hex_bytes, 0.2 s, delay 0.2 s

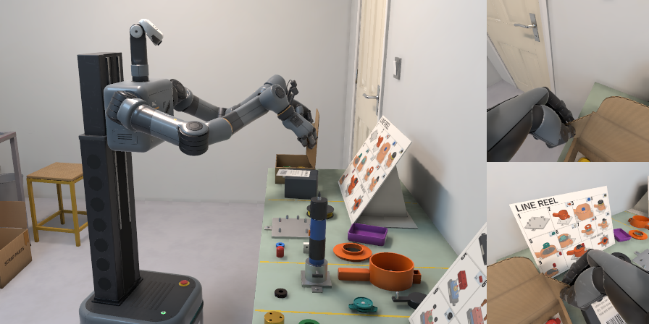R 242 413 1720, 32 80 50, 60 24 -76, 0, tips 17 37 123, 24 52 123, 6 54 124, -13 42 57. L 261 408 1955, 23 80 -55, -72 -24 -65, 0, tips 17 -38 123, 24 -53 124, 6 -55 124, -13 -42 57. Base. Camera 582, 0 27 96, 100 0 0

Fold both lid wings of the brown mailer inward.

80678481A7FC81481DFA97F57D28028028267FF80082F80380080080080487A80C7F480D7FFFA77F781B8018017E57F78007DF80B800800800800800800
